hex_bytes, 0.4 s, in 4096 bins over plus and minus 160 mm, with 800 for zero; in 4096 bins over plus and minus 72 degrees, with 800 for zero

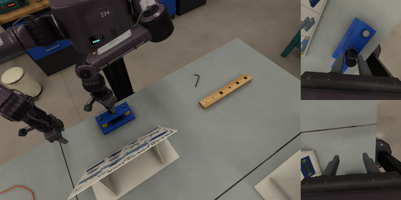R -480 733 278, 0 100 0, -50 0 86, 60. L -262 712 404, 0 100 0, -85 1 52, 33. Base. Camera 856, -7 85 53, 100 9 0

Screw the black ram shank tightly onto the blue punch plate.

8008008008008008007498058017F97FE7F97DBFF1800800800
